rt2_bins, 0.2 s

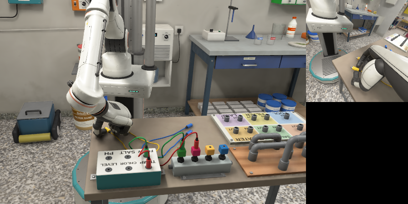R 508 60 -2, -24 -24 -94, -71 70 0, 6, tips 25 47 155, 25 87 156, 9 62 105, -14 57 94, -30 55 84. Base. Camera 1348 288 547, -90 -7 -43, -9 100 3

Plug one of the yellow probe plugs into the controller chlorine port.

0 128 128 128 128 128 128 242 128 128 128 127 128 129 128 128 128 128 128 128 128 128 128 128 128 128
